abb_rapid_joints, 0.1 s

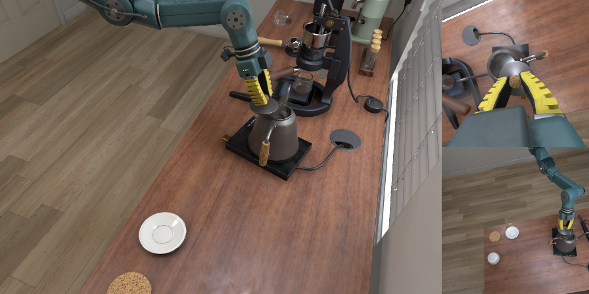R joints -20 -16 65 48 -10 -74 23, 481 72 213, 41 -2 -91, -3 -100 1, 18. Torso joints 515. Base. Camera 650 -652 789, -26 64 -72, 92 39 2
MoveAbsJ [-20.0,-16.4,65.2,47.9,-9.5,-74.5,22.6], vmax, fine, tool0;
g_MoveTo 17.9;
Set_torso [515.2];
Set_base [0.0,0.0,0.0];

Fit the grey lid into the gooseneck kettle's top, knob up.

MoveAbsJ [-21.2,-7.9,60.5,42.1,-10.1,-71.6,24.1], vmax, fine, tool0;
g_MoveTo 5.2;
